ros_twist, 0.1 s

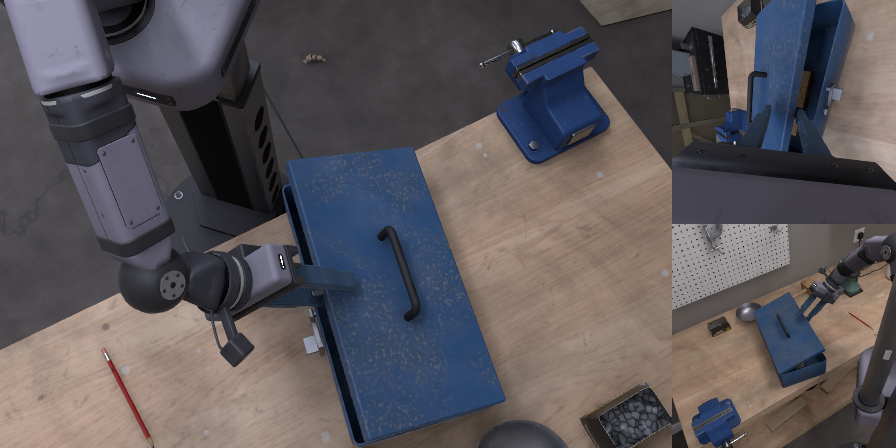R 340 418 182, -34 57 -74, 41 -62 -67, 48. Camera 555 494 1037, -34 -11 -94, -30 95 0

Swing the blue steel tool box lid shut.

twist: {linear: {x: 0.024, y: -0.030, z: -0.101}, angular: {x: 0.06, y: 0.16, z: 0.07}}
gripper: {position: 0.048}
